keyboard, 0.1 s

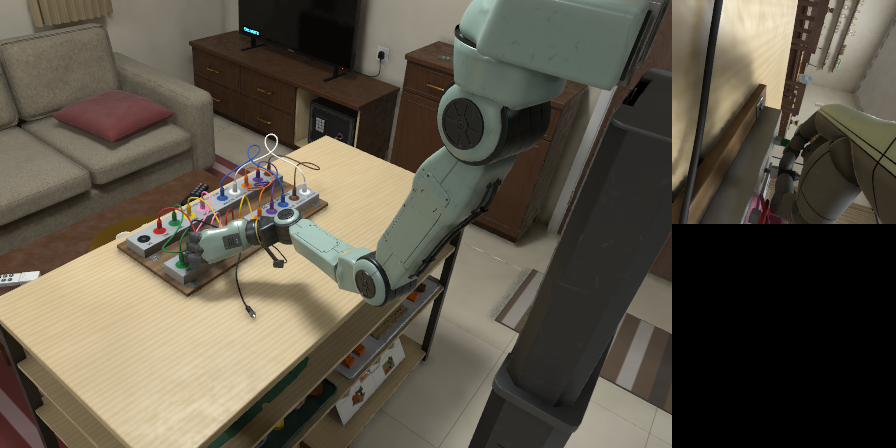R -281 862 1067, -72 43 55, -64 -10 -76, 0, tips 21 43 129, 26 67 131, 8 54 76, -13 51 68. Base. Camera 931, 5 58 81, 100 -9 0

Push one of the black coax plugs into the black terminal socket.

-
